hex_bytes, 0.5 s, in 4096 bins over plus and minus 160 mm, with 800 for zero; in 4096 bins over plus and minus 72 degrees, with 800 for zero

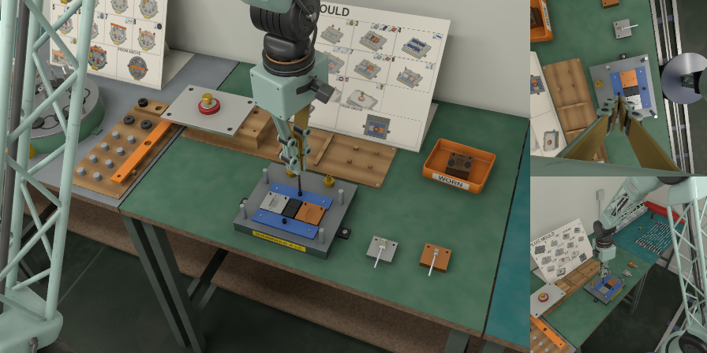R -6 759 775, 0 100 0, -72 0 -70, 3. Base. Camera 1672, -7 72 70, 100 9 0

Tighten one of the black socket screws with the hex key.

81182C818804800339FFF800800800
